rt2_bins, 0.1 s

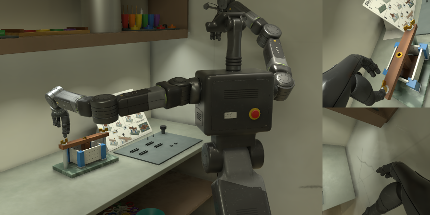R 564 -114 1408, 0 0 -100, 100 0 0, 96, tips 15 -12 123, 21 106 124, 4 106 125, -13 107 122, -28 104 102. L 237 707 1010, 1 0 -100, -100 1 -1, 38, tips 15 -20 124, 24 -74 125, 6 -73 125, -10 -40 65, -22 -40 59. Base. Camera -1399 559 1515, 96 -18 -24, -18 -98 -1

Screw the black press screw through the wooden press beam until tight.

0 128 128 128 128 128 128 0 128 128 128 128 128 128 128 128 128 128 128 128 128 128 128 143 110 130 128 130 132 128 128 128 128 128 128 128 128 128 128 128 128 128 129 129 129 128 128 128
